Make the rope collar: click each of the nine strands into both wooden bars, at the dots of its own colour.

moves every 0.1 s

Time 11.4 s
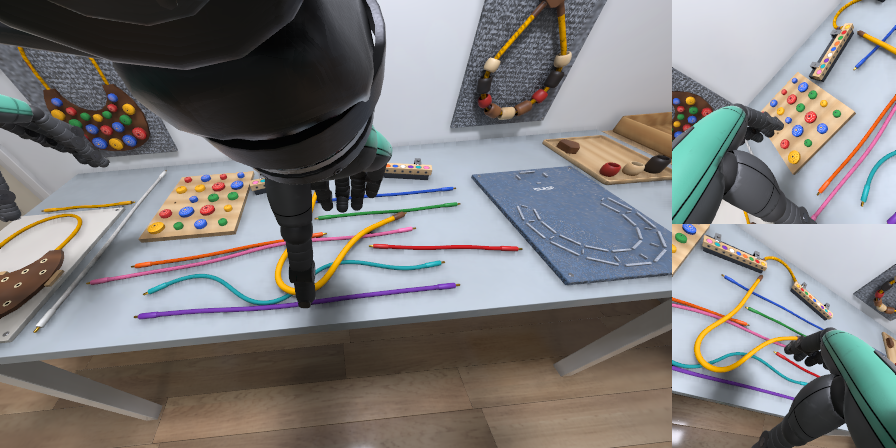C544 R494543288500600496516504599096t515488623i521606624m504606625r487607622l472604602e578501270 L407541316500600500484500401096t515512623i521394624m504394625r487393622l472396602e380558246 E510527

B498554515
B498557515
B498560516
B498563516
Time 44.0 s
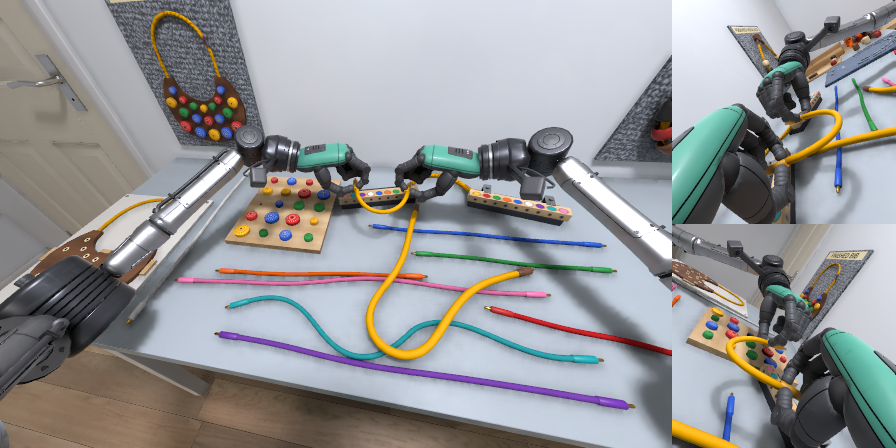C544 R529575347445582514424444533000t517539605i519556608m506545563r490543556l478541551e598566257 L507576351557582497418557491000t515462606i519445608m506455562r490457556l478459551e413567286 E510527

B505445501
B504451501
B504457500
B503464500
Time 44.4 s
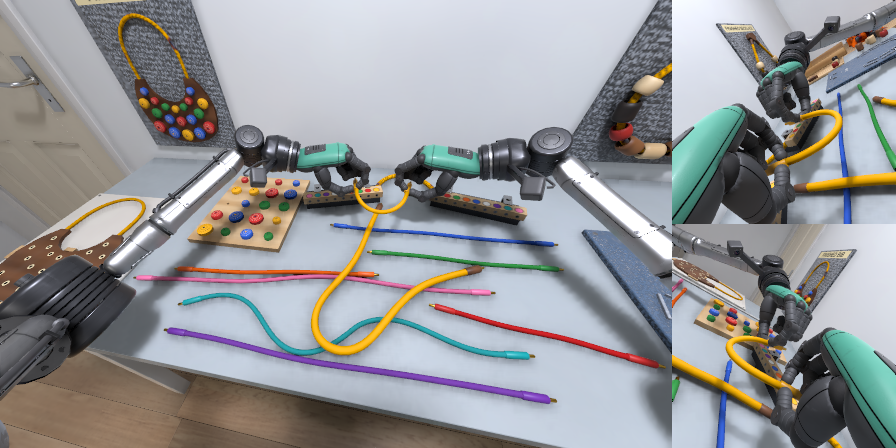C544 R529575347445582514424444534000t517539605i519556608m506545563r490543556l478541551e598566257 L507576351557582497418557491000t515462606i519445608m506455562r490457556l478459551e413567286 E510527

B502471500
B501479501
B501487501
hold
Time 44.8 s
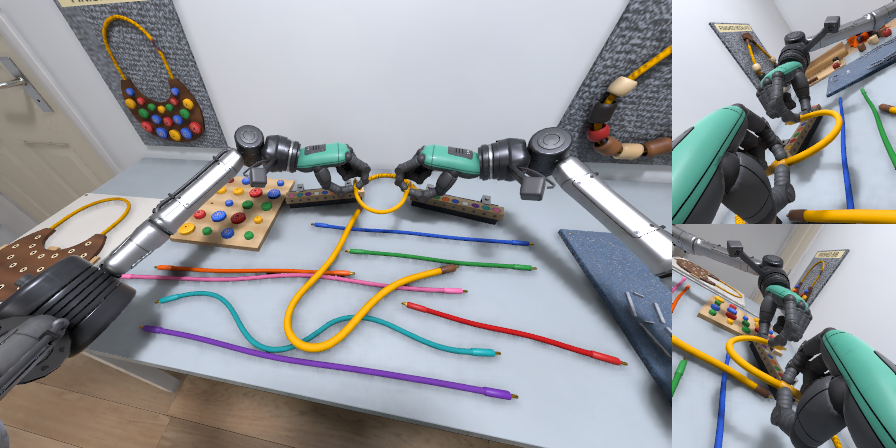C544 R529575347445582514425444533000t517539605i519556608m506545563r490543556l478541551e597566257 L507576351557582497418557491000t515462606i519445608m506455562r490457556l478459551e413567286 E510527

hold
hold
hold
hold
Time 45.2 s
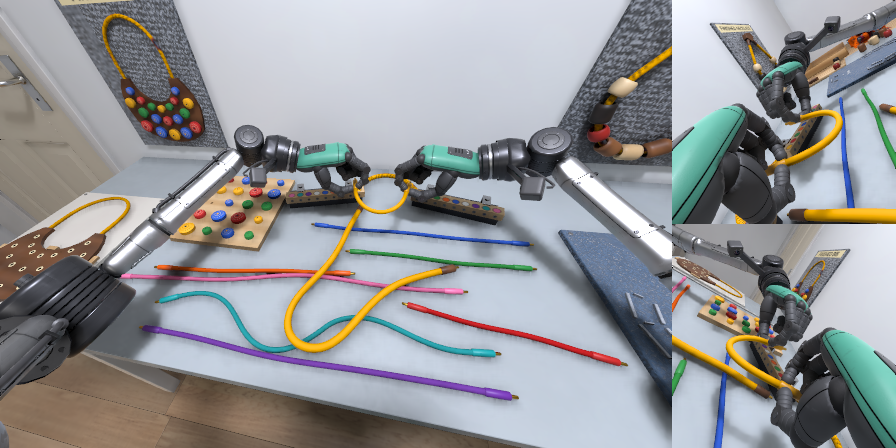C544 R529575347445582514424444533000t517539605i519556608m506545563r490543556l478541551e598566257 L507576351557582497418557491000t515462606i519445608m506455562r490457556l478459551e414567286 E510527

hold
hold
hold
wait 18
R500500500 L500500500
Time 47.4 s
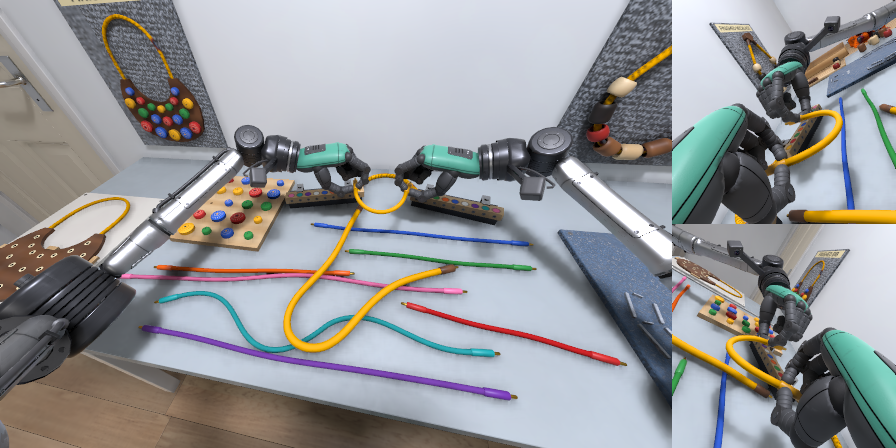C544 R529575347445582514424444533000t517539605i519556608m506545563r490543556l478541551e598566257 L507576351557582497418557491000t515462606i519445608m506455562r490457556l478459551e414567286 E510527

R502504500 L501504501
R504509501 L503509502
R508518502500501500500 L505518503500501500500
R511524504 L506524506500502500500
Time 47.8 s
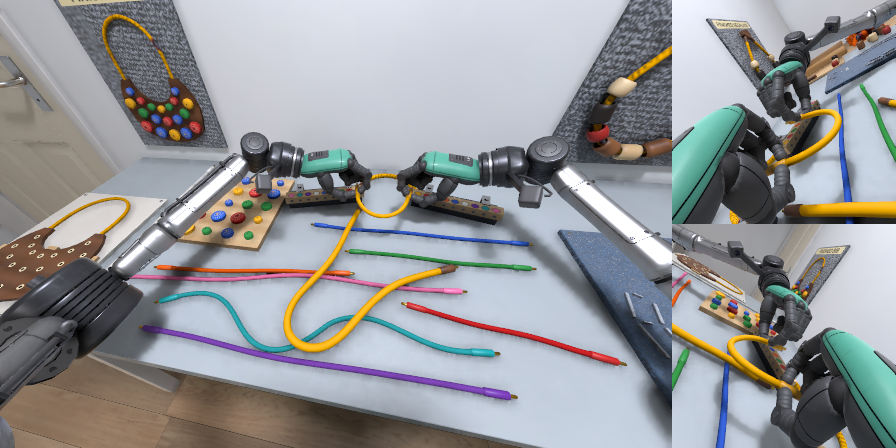C544 R531580348445582514425444534000t517539605i519556608m506545563r490543556l478541551e598567257 L509581352557582496418557491000t515462606i519445608m506455562r490457556l478459551e416568286 E510527

R512527506500501500500 L505526507
R509523506 L504523508
R505516505 L502516506
R502508503 L500509504
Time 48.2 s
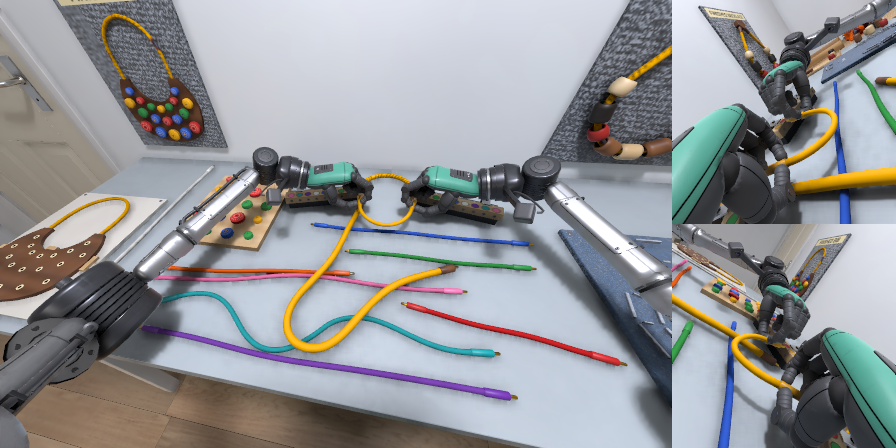C544 R535589350445582514425444534000t517539605i519556608m506545563r490543556l478541551e596570256 L510590355557582495418557492000t515462606i519445608m506455562r490457556l478459551e421571287 E510527

R501503501 L500503501
R501501500
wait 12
L500500500
hold
hold
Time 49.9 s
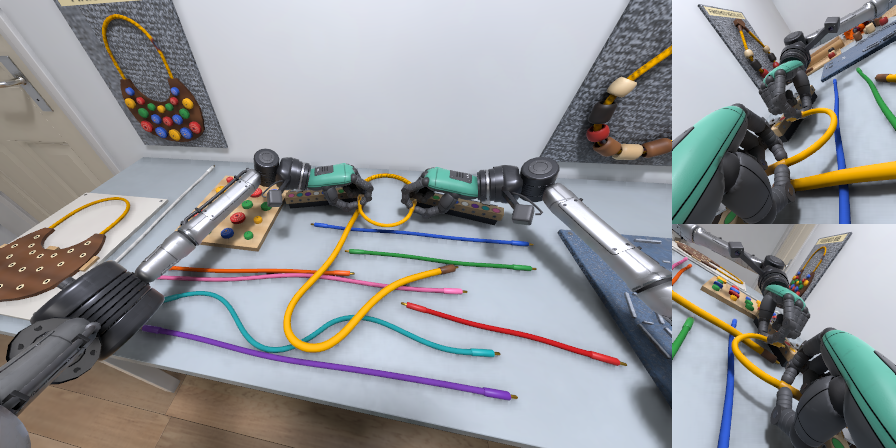C544 R535589350445582514425444534000t517539605i519556608m506545563r490543556l478541551e595570257 L510590355557582495418557492000t515462606i519445608m506455562r490457556l478459551e421571287 E510527

hold
hold
hold
hold
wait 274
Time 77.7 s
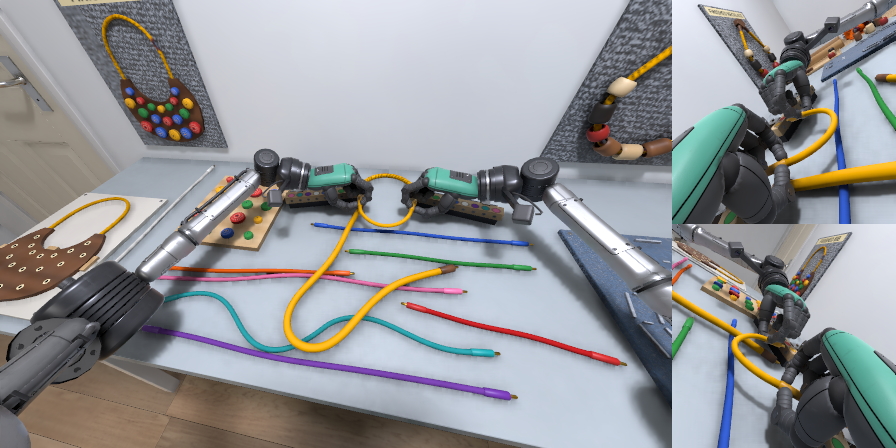C544 R535589350445582514425444534000t517539605i519556608m506545563r490543556l478541551e595570257 L510590355557582495418557492000t515462606i519445608m506455562r490457556l478459551e421571287 E510527

hold
hold
hold
hold
hold
hold
hold
hold
hold
hold
hold
hold
hold
hold
hold
hold
hold
hold
hold
hold
hold
hold
hold
hold
hold
hold
hold
hold
hold
hold
hold
hold
hold
hold
hold
hold
hold
hold
hold
hold
hold
hold
hold
hold
hold
hold
hold
hold
hold
hold
hold
hold
hold
hold
hold
hold
hold
hold
hold
hold
hold
hold
hold
hold
hold
hold
hold
hold
hold
hold
hold
hold
hold
hold
hold
hold
hold
hold
hold
hold
hold
hold
hold
hold
hold
hold
hold
hold
hold
hold
hold
hold
hold
hold
hold
hold
hold
hold
hold
hold
hold
hold
hold
hold
hold
hold
hold
hold
hold
hold
hold
hold
hold
hold
hold
hold
hold
hold
hold
hold
hold
hold
hold
hold
hold
L500499500
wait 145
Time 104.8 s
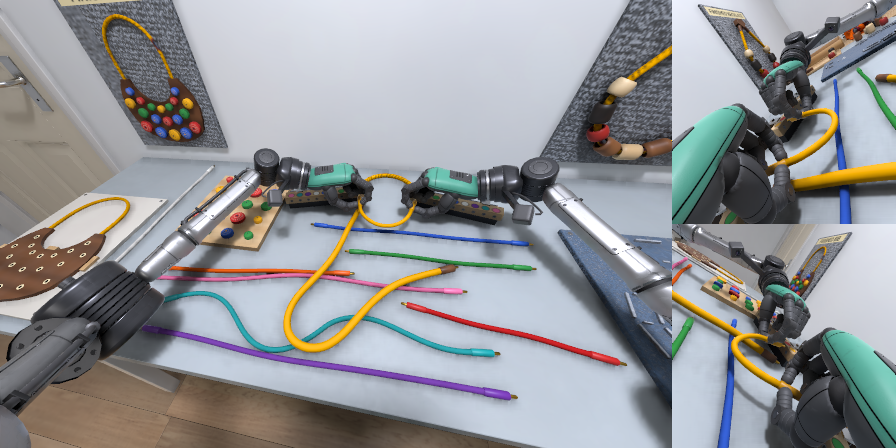C544 R535589350445582514425444534000t517539605i519556608m506545563r490543556l478541551e595570257 L510590355557582495418557492000t515462606i519445608m506455562r490457556l478459551e421571287 E510527

hold
hold
hold
hold
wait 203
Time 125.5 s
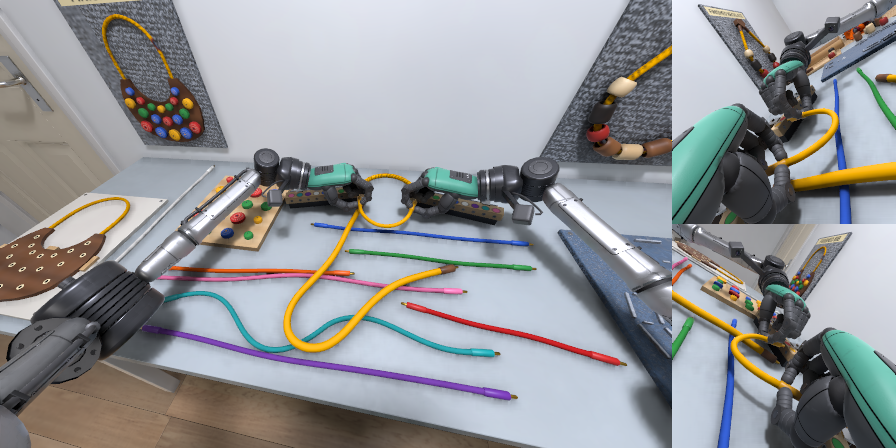C544 R535589350445582514425444534000t517539605i519556608m506545563r490543556l478541551e595570257 L510590355557582495418557492000t515462606i519445608m506455562r490457556l478459551e421571287 E510527

R502503504500498500500 L501503503498495500500
R504506507500496501500 L501506506497490500500
R504506508 L501507506497491500500
R502503505 L500504505
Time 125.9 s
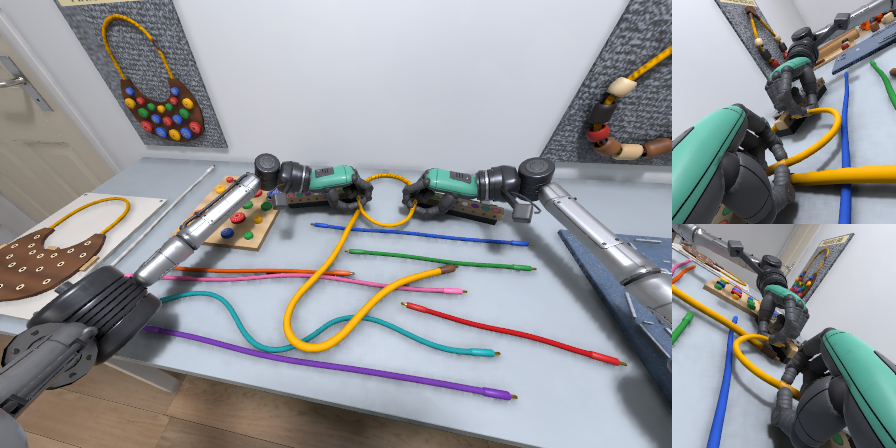C544 R536591352444582512424443532000t517539605i519556608m506545563r490543556l478541551e592569260 L510592357557582498419556483000t515462606i519445608m506455562r490457556l478459551e420572286 E510527

R501501503 L500501503500499500500
R502500503 L500499504
R503500505 L500499505
R503499506 L499500506
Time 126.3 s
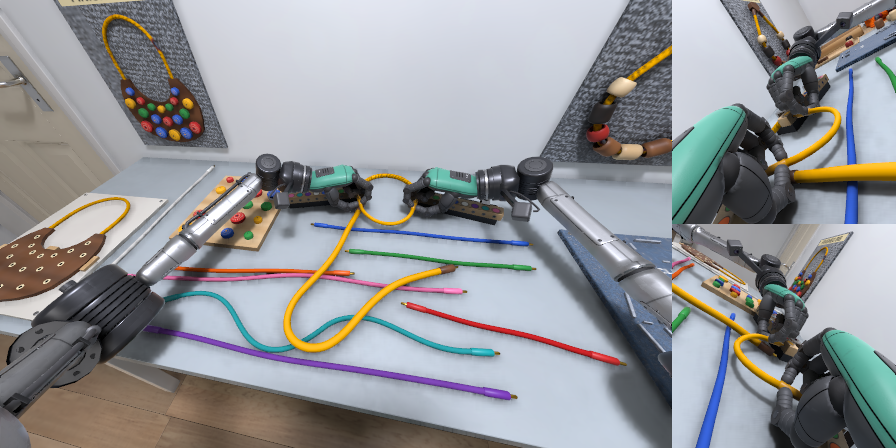C544 R537592354444582512424443532000t517539605i519556608m506545563r490543556l478541551e591569261 L511593359557582499419556482000t515462606i519445608m506455562r490457556l478459551e421572286 E510527

L499499505
hold
hold
hold
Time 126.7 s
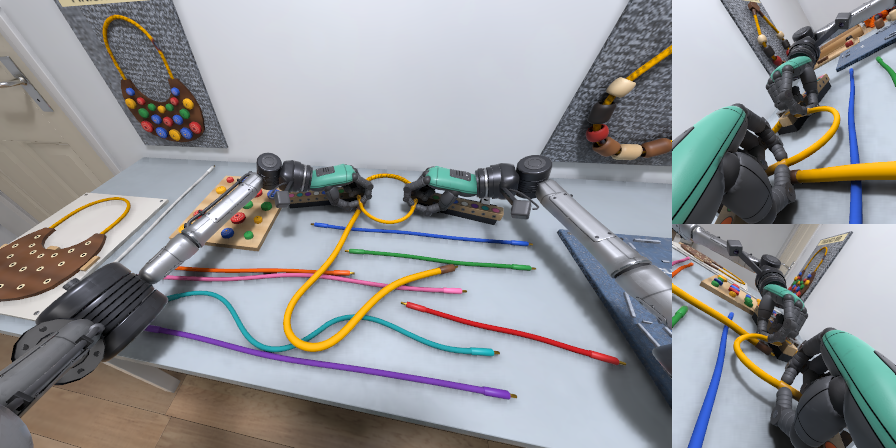C544 R537592355444582512424443532000t517538605i519556608m506545563r490543556l478541551e590568262 L511593359557582498419556482000t515462606i519445608m506455562r490457556l478459551e422572287 E510527

R501500501
hold
hold
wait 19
R502500502501499499500 L497500504501501500500
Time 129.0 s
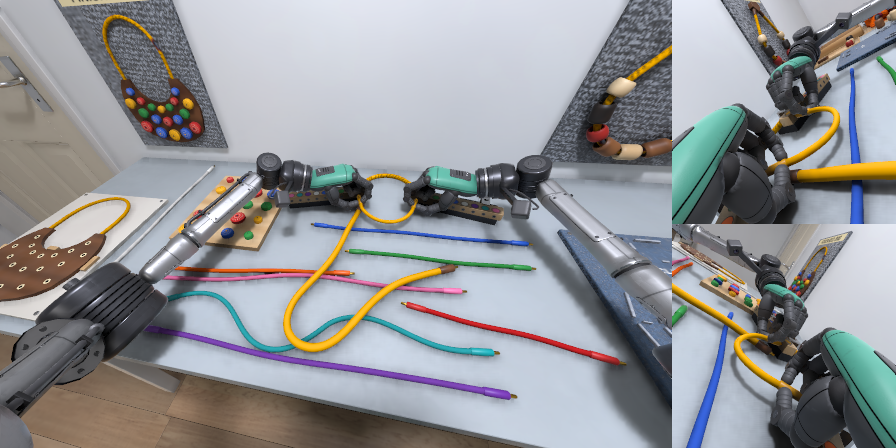C544 R537592355444582512424443532000t517538605i519556608m506545563r490543556l478541551e590568262 L511593359557582499419556482000t515462606i519445608m506455562r490457556l478459551e422572287 E510527

R504500503501498499500 L496500505502501500500
R505500504502499499500t504524483i505477482 L496500507503500500500
R505500505503500499500 L496500508503499501500
R504500506504503498500 L497500509504497501500
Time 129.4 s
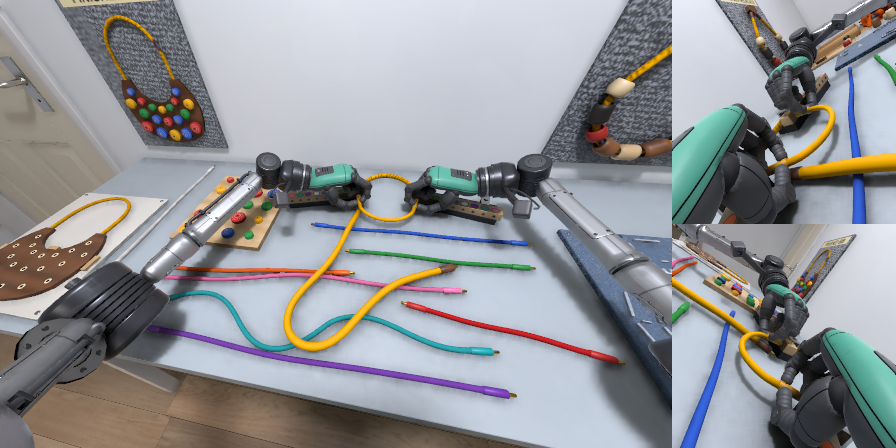C544 R538592356445582514423443528000t517539606i519556608m506545563r490543556l478541551e589568264 L510593361557582501419556485000t516462606i519445609m506455562r490457556l478459551e423571288 E510527

R504499506505504498500 L497500508506496501500
R504499505505504498500 L497500507506496501500e492498498
R504499505504503498500 L497499507504496501500
hold
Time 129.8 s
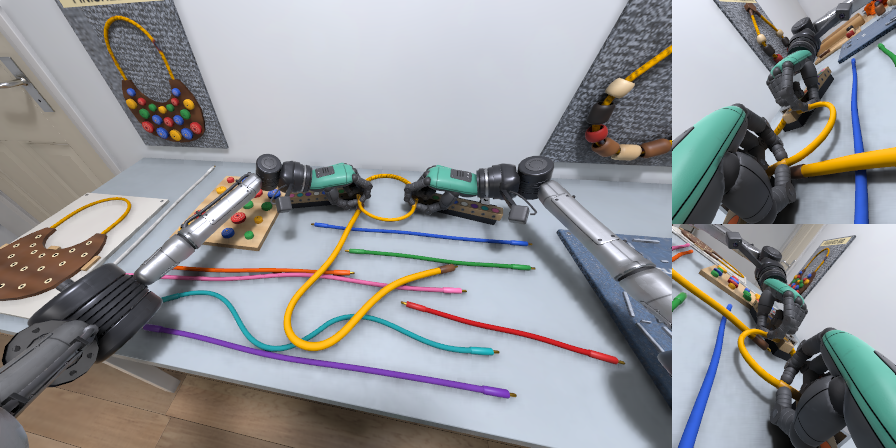C544 R538592357448583521422444528000t518539606i519556608m506545563r490543556l478541551e591569262 L510593362555583508418556486000t516462606i519445609m506455562r490457556l478459551e420571287 E510527

R505499504501502500500 L496499507
hold
hold
R502499502t503523484i505477483l500501499 L498499504t505477484i505523482
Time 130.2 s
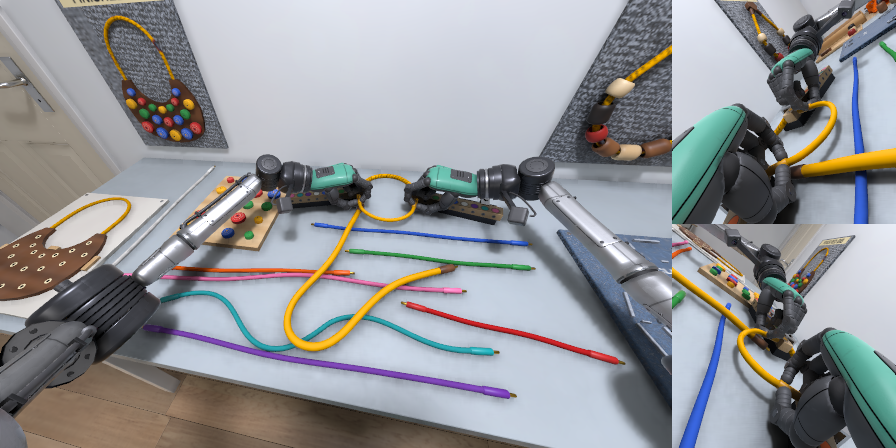C544 R538592357448583522422444529000t518539606i519556608m506545563r490543556l478541551e592570261 L510593361555583509418556486000t516462606i519445609m506455562r490457556l478459551e420571287 E510527

R500499500500500500500t502519488i503480487m500501499r500500499 L499500501500500500500t504480488i504519486r500500499l500499499
R500500499t502515491i503484490r500501499 L499500499t503484491i503516489m500500499r500499499
R500500499t501513493i502486492 L500500499t503487493i502514491
R500500499t501509495i502491494m500499502r500499502l500499501 L500500499t503491495i502509494m500501502r500501502l500501501
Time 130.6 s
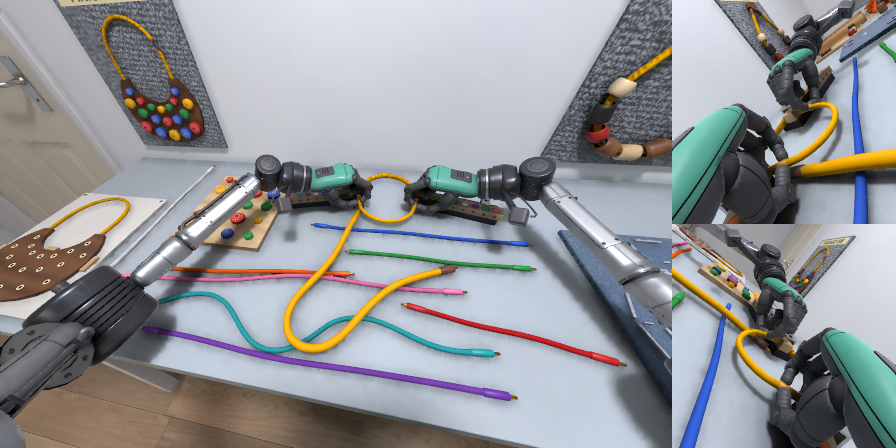C544 R538592356448583522422444528000t518538607i519556609m506546562r490544555l478542550e592570260 L510593361555583509418556485000t516462606i519444609m506455562r490456555l478458550e419572286 E510527

Rt500500498i500499497m500499506r500498506l501499503 L500500499t502499499i499500497m500502507r500503506l501501503
Rt500495500i498505499m500499509r500497509l501496506 Lt501505500i497494498m500503509r500502506l501502505
Rt500494500i497506499m500500506r500499505l501498505 Lt501506501i497494499m500502508r500501505l501502508
Rt500494501i498506501m500500506 Lt501507501i498494500m500499506
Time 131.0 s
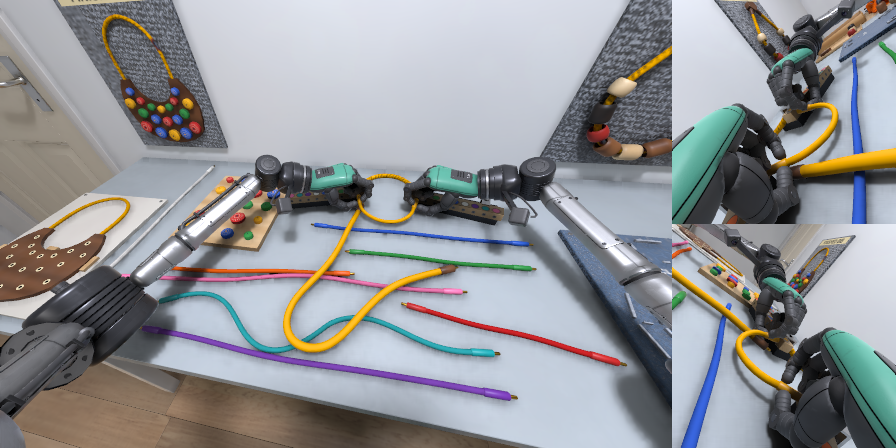C544 R538592356448583522422444529003t518534606i519560607m506544570r490541563l479539556e592570260 L510593360555583509418556486002t517466606i518440607m507458570r490459561l479460556e419572286 E510527

Rt500497500i499503500m500500502r500500502l500500502 Lt501503500i500498500m500500502r500500502
Rm500500502r500499503 Lt500501500m500499502r500500502
R500499499i500499500m500500502l500500502 Lt500499500i500501500r500500502
R501497499 L498497499r500500502
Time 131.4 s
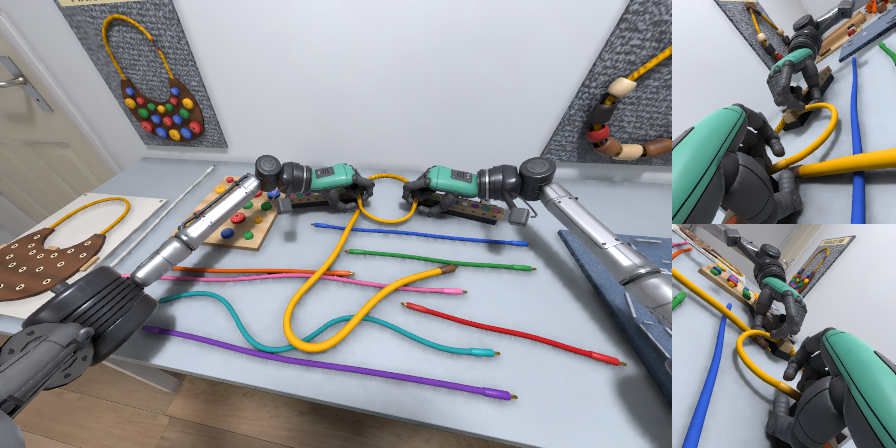C544 R538592356448583522422444529007t518531606i518563608m506544573r490540565l478539558e592570260 L510593360555583509418556486007t518469606i518437607m507457574r490459564l479461559e419572285 E510527

R502495498l501500502e506496498 L497494498
R503489493m500499501 L495489494r500501501
R504484488500501500500 L494485490r500501501
R506481482499503500500 L495482484499498501500
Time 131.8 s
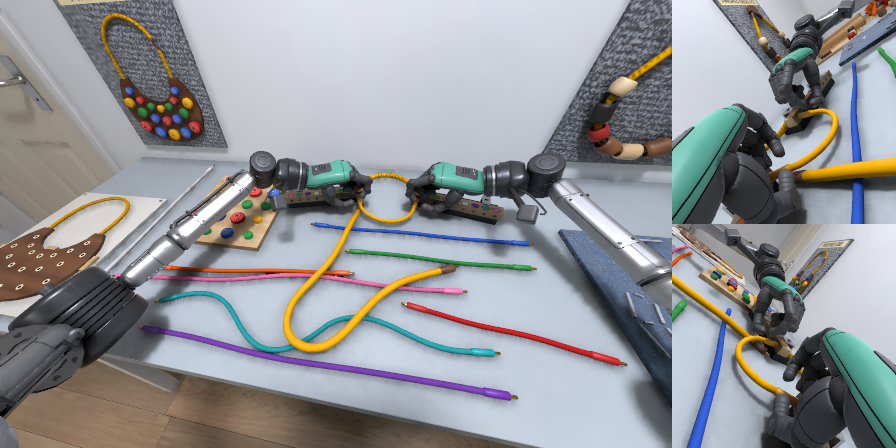C544 R539588353448583522423444529007t518531606i518562608m506543574r490540566l479539560e596569257 L508589358555583509418556485006t518468606i518438608m507457574r490460566l479461559e416571284 E510527

R508482477497506499500 L498482480498495502500
R512486476495511498500 L502486478498492503500
R515491476494514497500 L506490479497490504500
R518495477493517497500 L509495481496489505500
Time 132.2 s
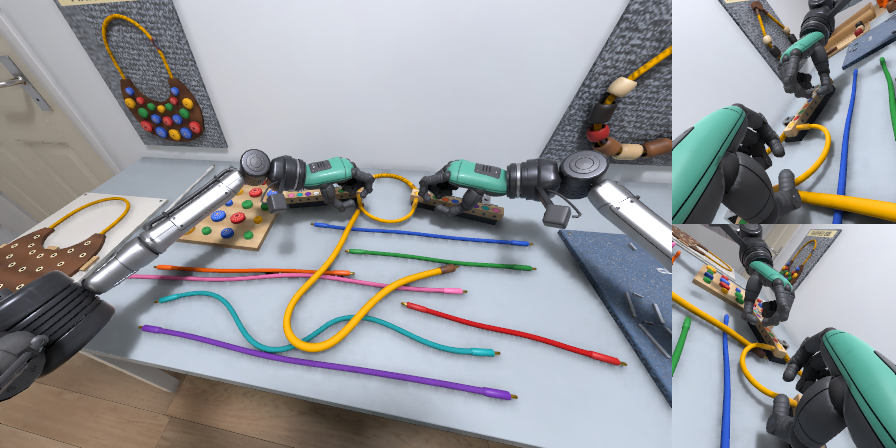C544 R544582344454585524426448542006t518531606i518562608m506543574r490540566l479539560e607567246 L509584350551585512418552476006t518468606i518438608m507457574r490460566l479461559e407568281 E510527

R520497477493518497500t500498500i500503500 L511497483495488505500t500503500i500497500
R520498478492519497500t499494500i499506500 L512498484495487505500t499507500i499494500
R520497478492519497500i499506500 L512497484495486505500
R519498478492519497500t500496500 L511498483495487506500
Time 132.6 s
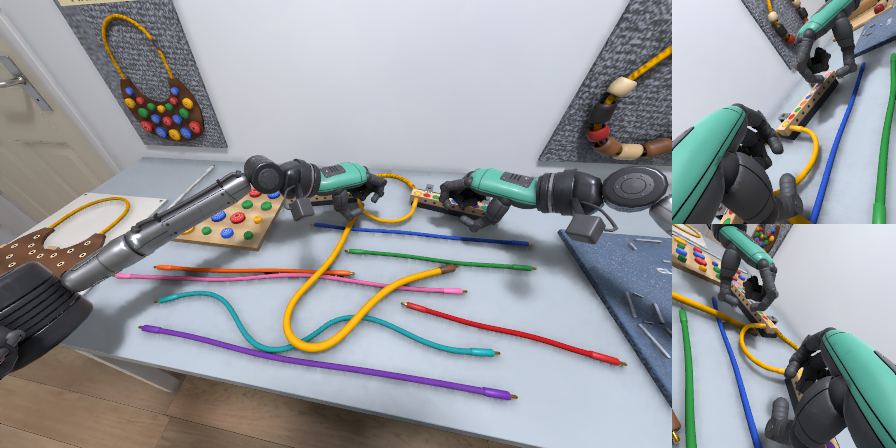C544 R552582336464590526438457565014t517527606i517567608m506543575r490540566l479539560e617560233 L513583344542589514421544459014t517473606i517433608m507457574r490460566l479461559e404563282 E510527

R520498478492519497500 L510499483496487506500t500501500
R519498479492519497500 L511498484496486506500e507498506
R519498479492519497500 L511498485496486505500
R519498479492519497500 L511497485495486505500
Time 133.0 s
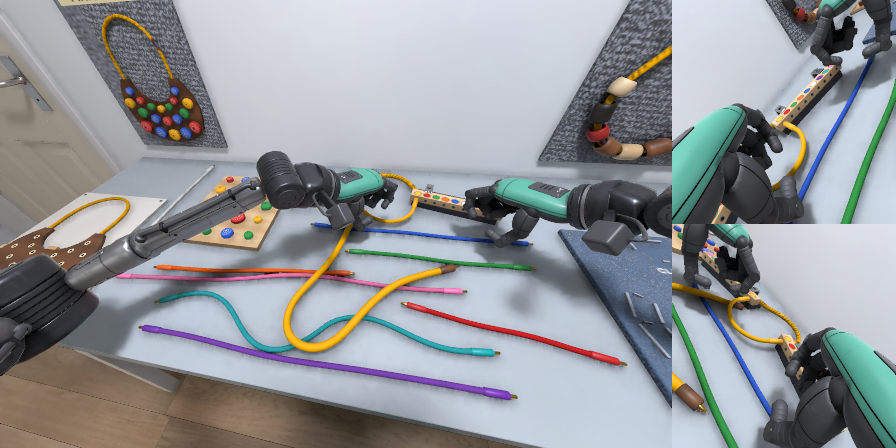C544 R560581327475594524456467583016t517525606i517568608m506543575r490540566l479539560e623551221 L517582337532593516427535442015t517474606i517432608m507457574r490460566l479461559e406562284 E510527

R519498479492520497500 L511498484495487505500
R519498479492520497500 L511498484495487506500
R519498479492519497500 L511498484496487506500
R519498479492519497500 L511498484496486506500
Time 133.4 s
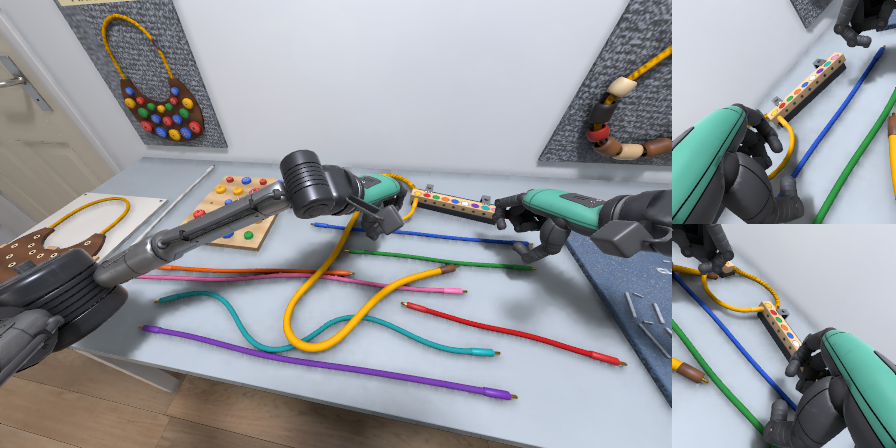C544 R569581318485597519479478595016t517525606i517568608m506543575r490540566l479539560e626543213 L521582331522596514436526427015t517474606i517432608m507457574r490460566l479461559e414564287 E510527

R519498479492519497500 L511498484496487506500
R519498479492519497500 L511498485495487506500
R519499480492519497500 L511499484496487505500
R519502479492519497500 L511501484496487505500
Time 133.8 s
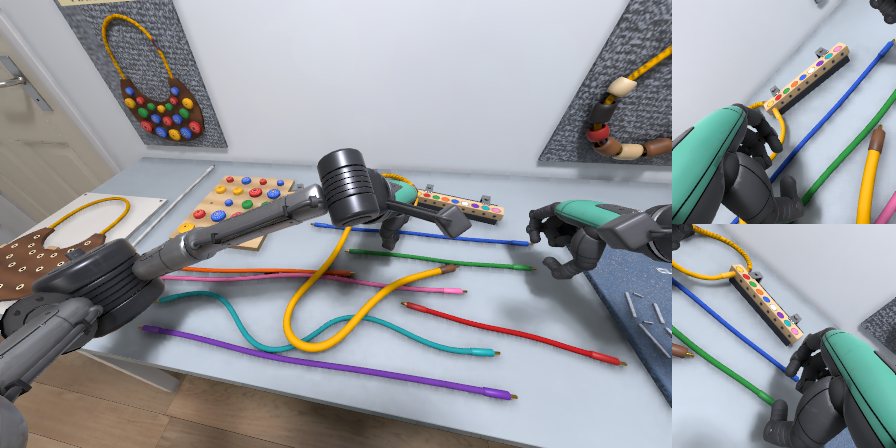C544 R577580310493599512505489599016t517525606i517568608m506543575r490540566l479539560e626538208 L525581325513598512450517415015t517474606i517432608m507457574r490460566l479461559e425564292 E510527

R520505479492518497500 L511504484496488506500
R518507480492516497500 L511507485496489505500
R516509483494514497500 L509510487497491504500
R511508488496510498500 L506509491498493503500
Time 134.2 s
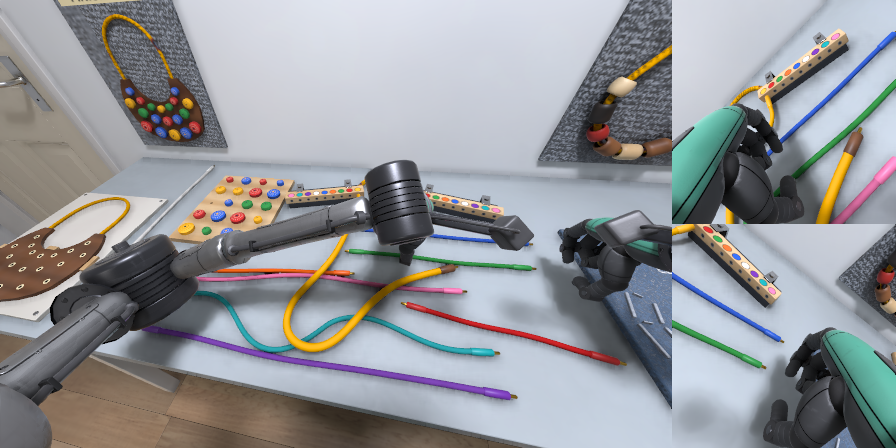C544 R584583301499600503528498596016t517525606i517568608m506543575r490540566l479539560e626535205 L529584318505600508462509408015t517474606i517432608m507457574r490460566l479461559e435565293 E510527

R507506492497506499500 L504506494498495502500
R503503496 L502502496499498501500
hold
L500500500
